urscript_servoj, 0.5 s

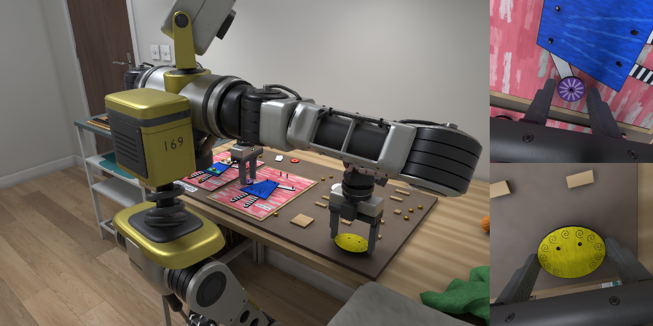R joints 85 89 -117 138 65 -70 49, 244 -315 36, 0 0 -100, 8 -100 0, 83. L joints 87 35 -113 124 73 -71 11, 312 104 38, 0 0 -100, -99 -15 0, 41. Torso joints 390. Base. Camera -427 -668 555, 63 67 -40, 72 -70 -3
servoj([1.4917, 1.5552, -2.0446, 2.4117, 1.1401, -1.2152, 0.8526]) # right
rq_move(63) # right
servoj([1.5188, 0.6065, -1.9652, 2.1685, 1.2826, -1.2459, 0.1978]) # left
rq_move(160) # left
set_torso([0.390])
set_base([0.000, 0.000, 0.0000])

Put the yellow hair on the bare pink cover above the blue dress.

servoj([1.6032, 1.3474, -2.0211, 2.4374, 1.2497, -1.3010, 1.0495]) # right
rq_move(74) # right
servoj([1.5924, 0.6759, -1.9350, 2.1974, 1.3690, -1.2744, 0.1919]) # left
rq_move(169) # left
set_torso([0.391])
set_base([0.000, 0.000, 0.0003])
